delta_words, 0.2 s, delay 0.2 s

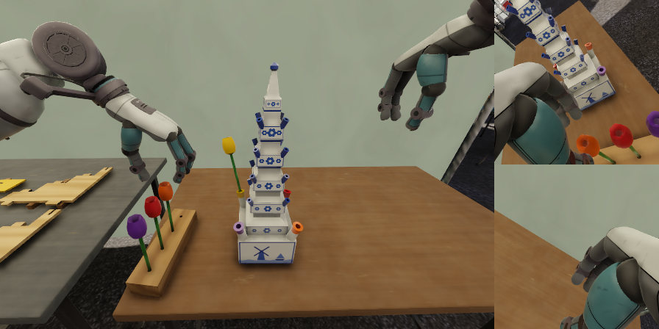R 324 100 405, 0 100 1, 0 -1 100, 49, tips 21 23 153, 29 93 154, 6 93 154. L -191 220 370, -5 100 0, -99 -5 -9, 52, tips 21 -22 153, 30 -94 154, 6 -94 154. Head 10 28. Camera 1243, 0 47 88, 100 0 0

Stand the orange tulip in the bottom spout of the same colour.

R right 0 open 1t500500500i500500500m500500500 L left 2 down 35 away 1 close 17t500489500i500510500m500510500 E500500
